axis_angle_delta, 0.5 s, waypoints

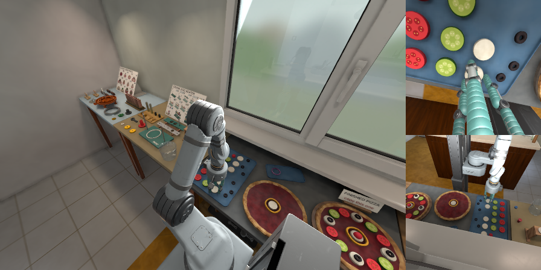R 236 -278 20, 0 0 -100, -45 -89 0, 42. Base. Camera -4 103 761, 51 -59 -63, -76 -65 0

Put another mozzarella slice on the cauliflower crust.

position: 0.0 0.0 1.4; rotation: 0.50 -0.02 -0.87 0.2; gripper: 4.1
base: 0.0 0.0 0.0
